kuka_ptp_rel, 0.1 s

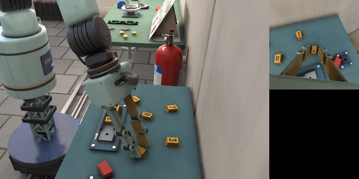R joints 46 47 102 51 12 110, 708 -632 35, 39 -18 -90, -42 -91 0, 42. Torso joints 157. Base. Camera 756 -1130 562, -10 83 -55, 99 12 0

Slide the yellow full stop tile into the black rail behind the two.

PTP_REL {A1 0.01, A2 -0.03, A3 0.03, A4 -0.05, A5 0.00, A6 0.04}
GRIP(11.8)
